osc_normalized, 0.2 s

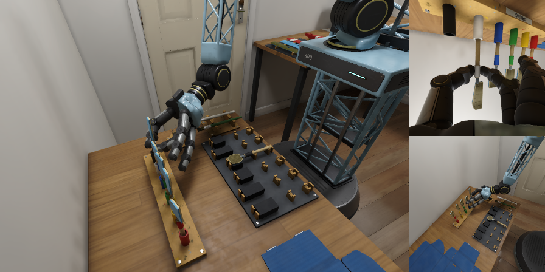R 832 94 127, 84 42 -36, -44 90 2, 5, tips 0 -15 175, 30 97 176, 0 14 177, -30 97 176. Camera 861 539 495, -28 -72 -64, -92 40 -4

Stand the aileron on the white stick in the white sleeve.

[-0.001, 0.000, -0.098, 0.000, 0.000, 0.000, 1.00, 0.000, -0.102, 0.054, 0.000, 0.000, 0.000, 0.000, 0.146, 0.090, 0.000, 0.000, 0.000]
